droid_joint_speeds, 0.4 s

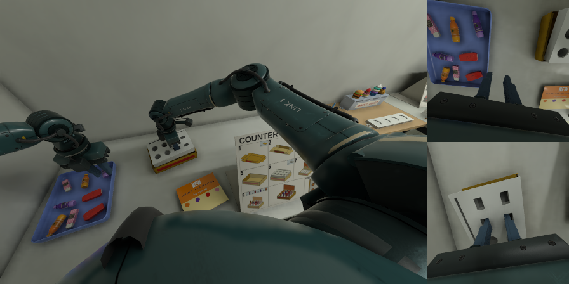R joints 90 7 -117 64 -88 65 -34, 567 -50 82, 15 -8 -99, -99 -6 -15, 28. L joints 96 42 -109 96 -88 73 42, 488 206 143, 2 0 -100, -19 -98 0, 26. Torso joints 439. Base. Head -24 47. Camera 102 -33 567, 62 -28 -73, -41 -91 0

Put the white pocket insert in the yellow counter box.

[-0.15, 0.06, 0.11, -0.10, 0.14, -0.07, -0.21, 0.86, 0.00, 0.00, 0.00, 0.00, 0.00, 0.00, 0.00, 0.77, 0.000, 0.000, 0.000, 0.000, 0.00, 0.00]
